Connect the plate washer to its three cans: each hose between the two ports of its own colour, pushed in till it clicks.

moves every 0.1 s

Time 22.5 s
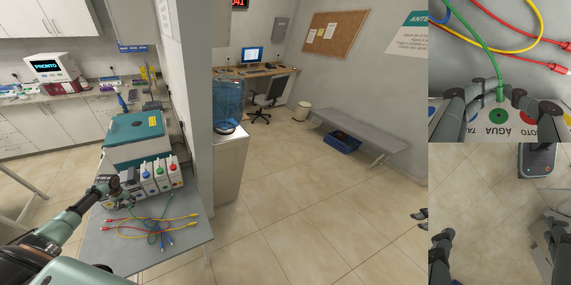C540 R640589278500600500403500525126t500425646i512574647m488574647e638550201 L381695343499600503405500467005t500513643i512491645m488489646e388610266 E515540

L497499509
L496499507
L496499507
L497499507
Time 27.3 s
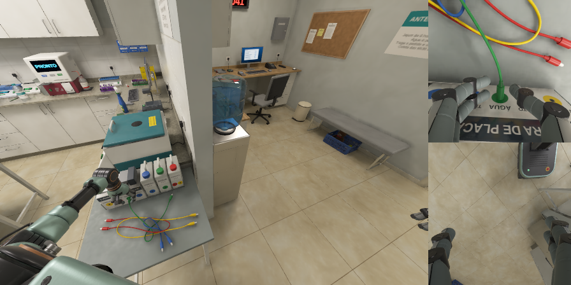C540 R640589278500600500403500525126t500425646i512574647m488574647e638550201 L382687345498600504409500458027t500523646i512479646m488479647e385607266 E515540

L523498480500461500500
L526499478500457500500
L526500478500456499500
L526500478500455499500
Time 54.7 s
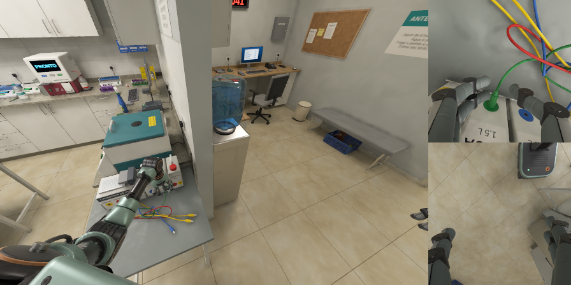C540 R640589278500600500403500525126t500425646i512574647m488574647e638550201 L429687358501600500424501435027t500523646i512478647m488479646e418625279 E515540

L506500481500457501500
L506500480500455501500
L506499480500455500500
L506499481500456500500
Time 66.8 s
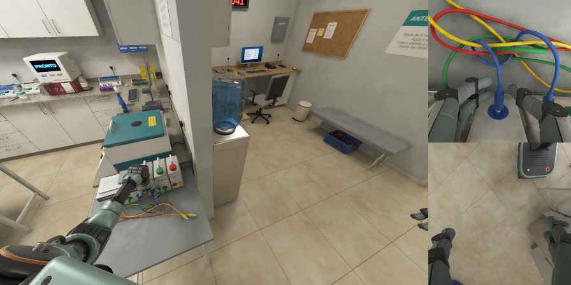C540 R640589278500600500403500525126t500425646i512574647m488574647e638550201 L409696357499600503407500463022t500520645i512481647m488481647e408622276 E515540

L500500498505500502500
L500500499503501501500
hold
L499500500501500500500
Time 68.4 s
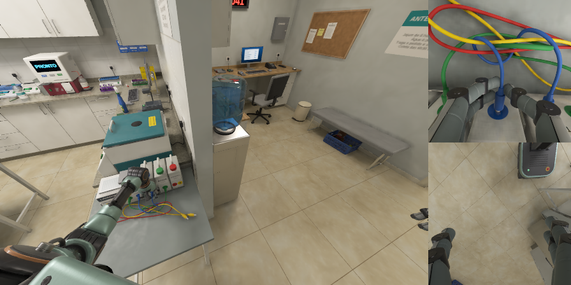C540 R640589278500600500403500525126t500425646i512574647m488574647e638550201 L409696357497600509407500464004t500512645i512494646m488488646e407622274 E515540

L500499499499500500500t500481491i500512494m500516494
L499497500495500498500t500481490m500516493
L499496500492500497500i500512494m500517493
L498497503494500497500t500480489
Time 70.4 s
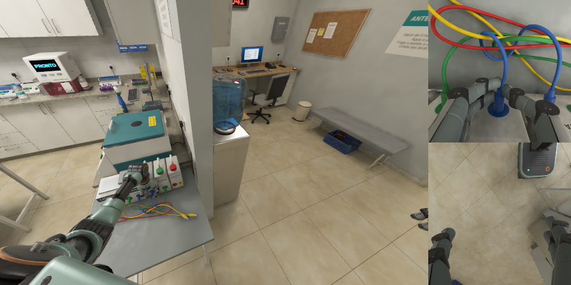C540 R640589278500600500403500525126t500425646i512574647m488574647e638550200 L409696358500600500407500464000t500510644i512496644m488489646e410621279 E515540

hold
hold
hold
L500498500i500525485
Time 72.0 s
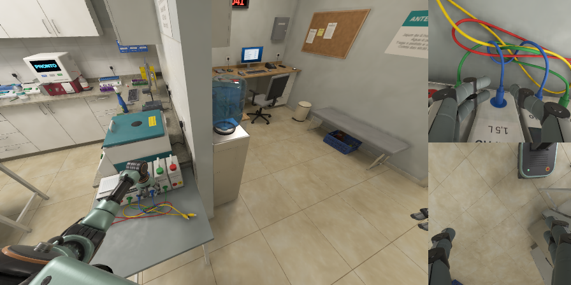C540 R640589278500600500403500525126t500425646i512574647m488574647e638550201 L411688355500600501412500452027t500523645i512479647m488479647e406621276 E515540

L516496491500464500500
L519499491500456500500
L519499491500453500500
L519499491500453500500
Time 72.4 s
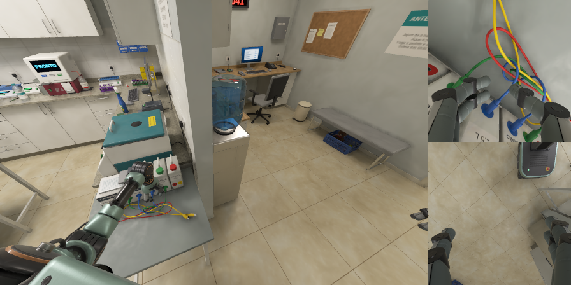C540 R640589278500600500403500525126t500425646i512574647m488574647e638550201 L419687351499600501458500409027t500523645i512479647m488479647e408623273 E515540

L520500490500452500500
L520500489500452500500
L520499490500452500500
L519499491499453501500
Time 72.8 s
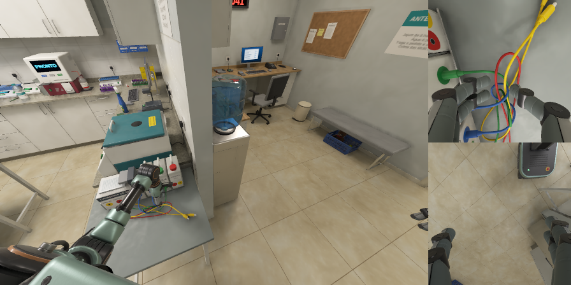C540 R640589278500600500403500525126t500425646i512574647m488574647e638550201 L428687348499600500526500403027t500523645i512479647m488479647e412626270 E515540

L519499491499452501500
L520499491500452500500
L520500490500453500500
L519500490499453500500
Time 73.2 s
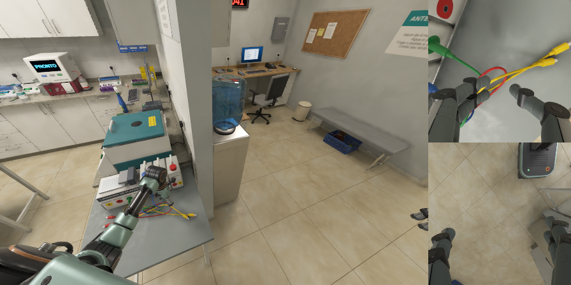C540 R640589278500600500403500525126t500425646i512574647m488574647e638550201 L436687344499600498581500442027t500523645i512479647m488479647e418630267 E515540

L519499491499452500500
L519499491499452500500
L519499490499452500500
L519499491499452500500
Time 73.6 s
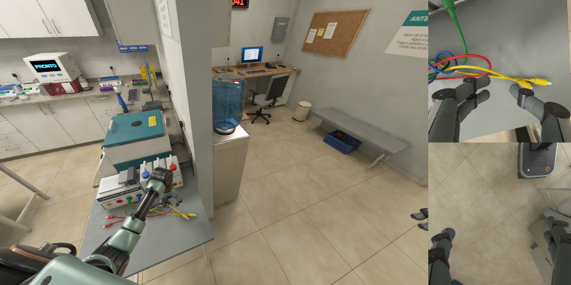C540 R640589278500600500403500525126t500425646i512574647m488574647e638550201 L445687340501600497600500509027t500523645i512479647m488479647e424632265 E515540

L519499491499453500500
L519500490499453500500
L518501490500455500500
L516506491500460499500
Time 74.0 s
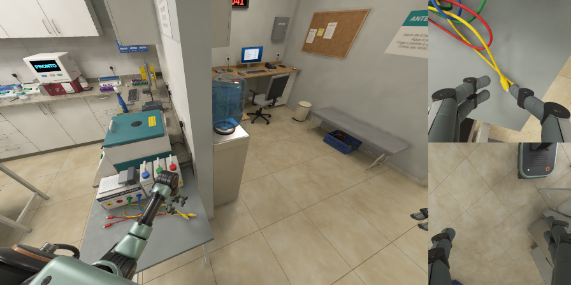C540 R640589278500600500403500525126t500425646i512574647m488574647e638550201 L453688336503600497573500568027t500523645i512479647m488479647e430634262 E515540

L513511494500467499500
L507514496499480500500
L503514498500491500500
L500508499
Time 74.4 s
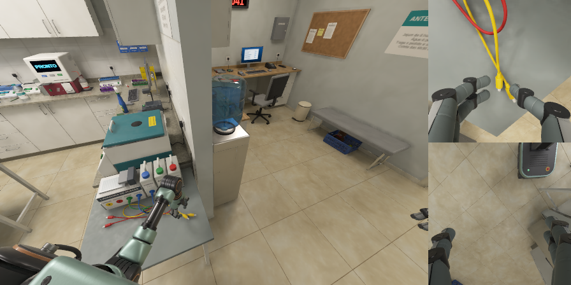C540 R640589278500600500403500525126t500425646i512574647m488574647e638550201 L456693335504600498553500585027t500523645i512479647m488479647e434635260 E515540

hold
hold
L500506497500498501500t500497500i500503500m500503500
L501513496500496502500t500493498i500505499m500505499
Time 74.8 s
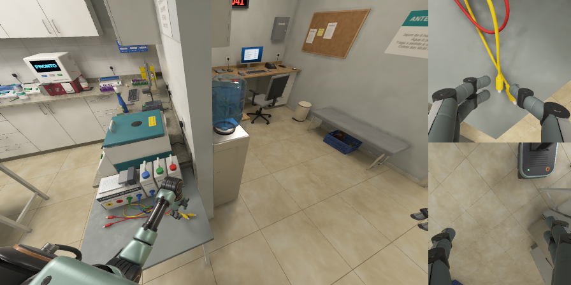C540 R640589278500600500403500525126t500425646i512574647m488574647e638550201 L457695335503600498552500586025t500522645i512480647m488480647e435635259 E515540

L502517496501496502500t500497500i500502500m500503500
L501516497t500492497i500506498m500507498
L500515498501499501500t500501500i500499500m500499500
L499513499t500502501i500499501
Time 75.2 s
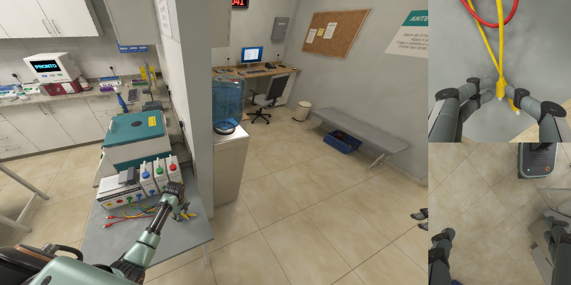C540 R640589278500600500403500525126t500425646i512574647m488574647e638550201 L457702334501600499549500587016t500517644i512483646m488484646e437636258 E515540

L499510499i500498501m500497501
L499508500
L499504500
hold
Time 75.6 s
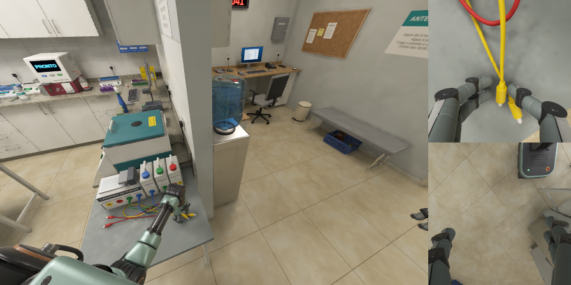C540 R640589278500600500403500525126t500425646i512574647m488574647e638550201 L457705334501600499549500587021t500520645i512482646m488481646e438636258 E515540

hold
hold
hold
hold
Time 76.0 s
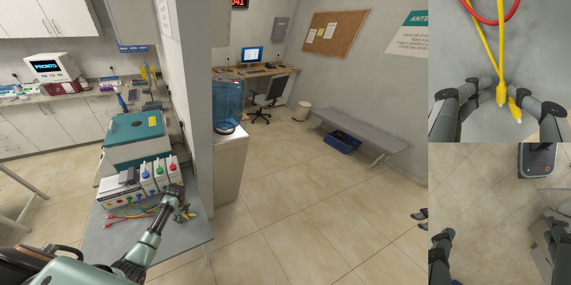C540 R640589278500600500403500525126t500425646i512574647m488574647e638550201 L457705334501600499549500587021t500520645i512482646m488481646e438636258 E515540

hold
Lt500496500i500504500m500504500
Lt500495500i500505500m500505500
Lt500495500
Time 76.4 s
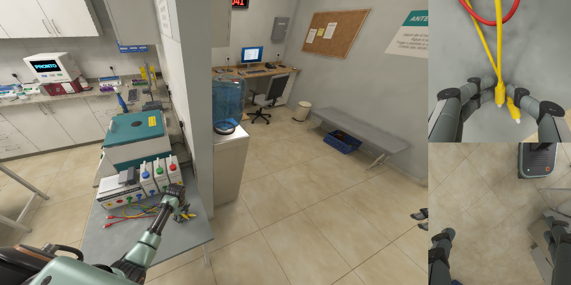C540 R640589278500600500403500525126t500425646i512574647m488574647e638550201 L457705334501600499549500587014t500516646i512485647m488485647e438636258 E515540

Lt500495500i500505500m500505500
Lt500495500i500505500m500505500
Lt500499500i500505500m500501500
Li500505500
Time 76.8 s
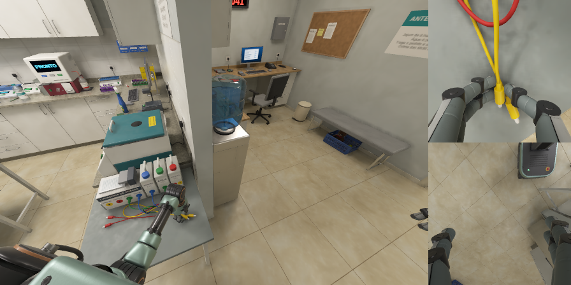C540 R640589278500600500403500525126t500425646i512574647m488574647e638550201 L457705334501600499549500587010t500515646i512489647m488486647e438636258 E515540

Lt500484493i500511495m500513495
Lt500469482i500522488m500524488
Lt500460472i500529482m500532482
L499498499
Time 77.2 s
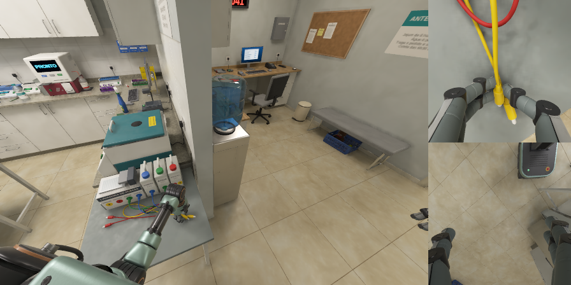C540 R640589278500600500403500525126t500425646i512574647m488574647e638550201 L457705334501600499549500587003t500510644i512493645m488487646e438636258 E515540

L499489499t500463474
L499477500500501500500t500469480i500522487m500529485
L498464502500508499500t500482489i500514492m500516492
L498459504499517499500t500482489i500515492m500516492
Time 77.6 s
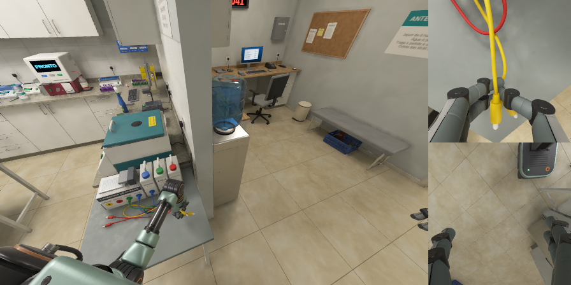C540 R640589278500600500403500525126t500425646i512574647m488574647e638550201 L457694334501600499556500583000t500501640i512498643m488497643e436636258 E515540

L498467508499528499500t500481488
L497481511499537499500t500477484i500519489m500520489
L496491512499543499500t500474480i500522486m500523486
L497497512499545499500i500523485
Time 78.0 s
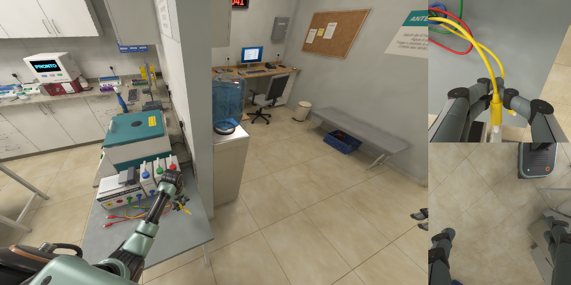C540 R640589278500600500403500525126t500425646i512574647m488574647e638550201 L456687339501600497591500541000t500500640i512498644m488497644e435635263 E515540

L498499512499545499500t500474480m500524485
L497499511499544499500
L497499511499544500500
L497500512500545500500t500478485i500520489m500519489
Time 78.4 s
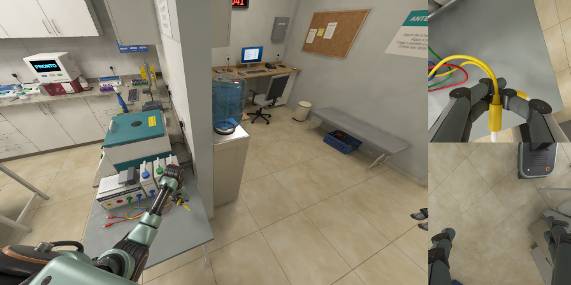C540 R640589278500600500403500525126t500425646i512574647m488574647e638550201 L455687344499600494598500478000t500495638i512503641m488502641e437633269 E515540

L497500512500545500500t500485491i500513494m500513493
L497499512499545500500t500493496i500506498m500505498
L497499511499544501500t500490494i500508497m500508497
L498499510500540501500t500485490i500513493m500513494
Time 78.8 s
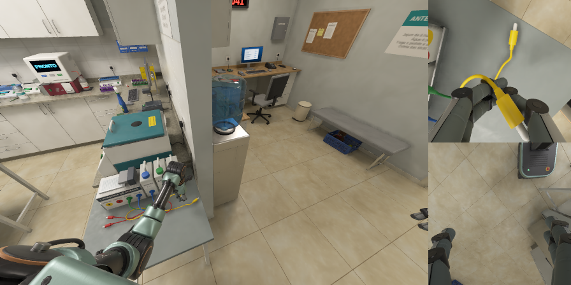C540 R640589278500600500403500525126t500425646i512574647m488574647e638550201 L454687349495600495565500424000t500495639i512503642m488502642e439632274 E515540

L498500505500523500500t500479486i500520489m500519489
Lt500476484i500522487m500522487
Lt500475480i500524485m500523485
L499499499m500522486
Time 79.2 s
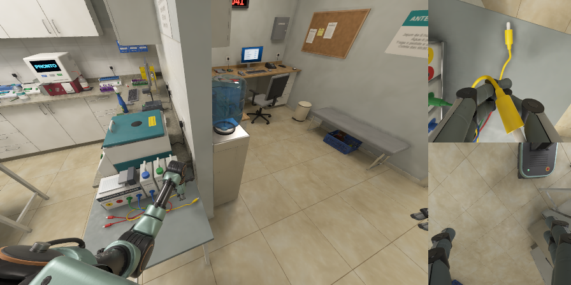C540 R640589278500600500403500525126t500425646i512574647m488574647e638550201 L454687350494600496554500416000t500489638i512509640m488508640e440631275 E515540

L499499499500500500500i500519488m500518488
Lt500480484
Lm500517489
hold
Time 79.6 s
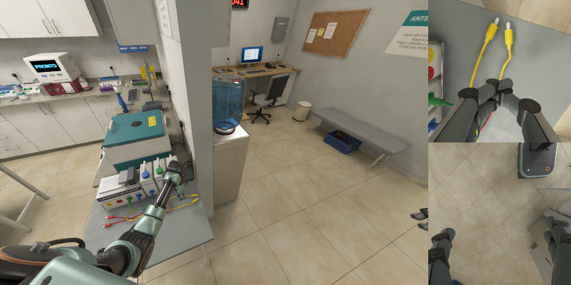C540 R640589278500600500403500525126t500425646i512574647m488574647e638550201 L454687350494600496554500416000t500488637i512510641m488509640e440631275 E515540

Lt500517508i500486506m500487506
Lm500487506
hold
Li500490504
hold
Lt500514506
hold
Li500490505m500490505
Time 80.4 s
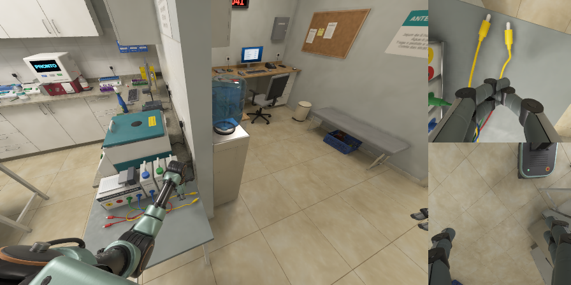C540 R640589278500600500403500525126t500425646i512574647m488574647e638550201 L454687350494600496554500416000t500491638i512506643m488506643e440631275 E515540

Lt500514507
Lt500514506
Lt500514506i500489505
hold
Lt500514506m500489505
Lt500514506
hold
Lt500514506
Li500488506m500488506
hold
Lt500514505
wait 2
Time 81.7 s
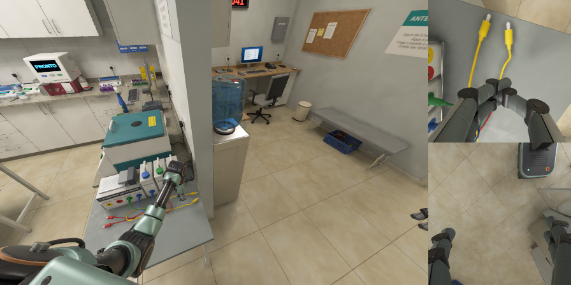C540 R640589278500600500403500525126t500425646i512574647m488574647e638550201 L454687350494600496554500416000t500494637i512508643m488508643e440631275 E515540

hold
Lt500513505i500486506
hold
Lm500486506
hold
hold
Lt500513504
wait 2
Li500485507
Lt500512504i500485507
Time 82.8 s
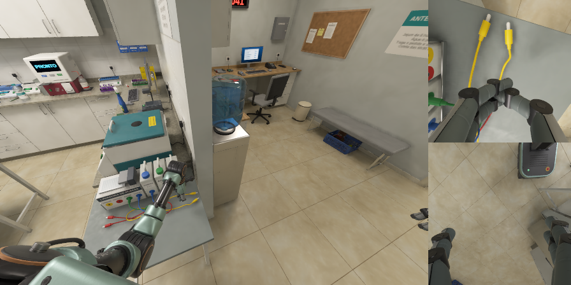C540 R640589278500600500403500525126t500425646i512574647m488574647e638550201 L454687350494600496554500416000t500496636i512510642m488509642e440631275 E515540

Lt500513504m500485507
hold
Lt500510503i500486506m500487506
hold
Lt500549510i500485507m500486507
Lt500573505i500486507m500486506
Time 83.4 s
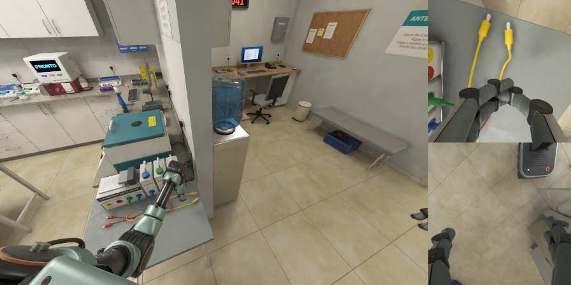C540 R640589278500600500403500525126t500425646i512574647m488574647e638550201 L454687350494600496554500416000t500505638i512510642m488510642e440631275 E515540

hold
Lt500549499i500489504m500489504
Lt500498500i500508495m500508495
Lt500467502i500521486m500521486
